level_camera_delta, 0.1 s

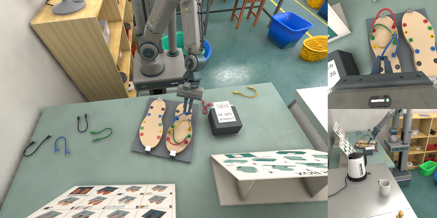R 61 630 417, -16 85 -50, -95 1 30, 9. Camera 1516, -6 82 57, 100 8 0

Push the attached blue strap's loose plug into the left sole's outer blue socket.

R513510492485509505491
